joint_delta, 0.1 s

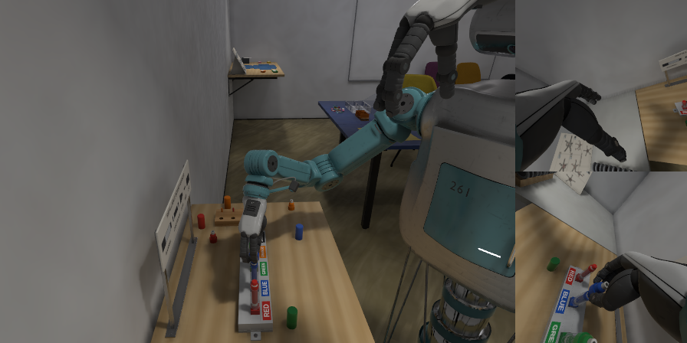R joints 31 34 -8 99 54 -84 -22, 512 -287 947, 0 0 -100, 78 62 0, 17, tips 15 31 124, 24 64 125, 6 64 125. L joints 123 7 -60 75 72 -115 61, 472 27 1383, 0 0 -100, -100 0 0, 96, tips 15 12 123, 21 -106 124, 4 -106 125. Torso joints 349. Base. Camera 834 252 1465, -48 -77 -43, -85 53 -1

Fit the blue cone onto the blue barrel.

R493502503506499505499485t501510497i499495499m500496499 B500500500
